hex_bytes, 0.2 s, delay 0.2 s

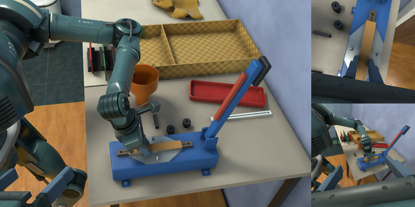R -181 488 273, 32 39 87, 91 -37 -17, 110. L 3 763 528, 39 92 7, 17 0 -99, 26. Base. Camera 847, 3 74 68, 100 -4 0

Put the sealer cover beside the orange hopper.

80080080080080080000085578E6F5800800800D1F800800800
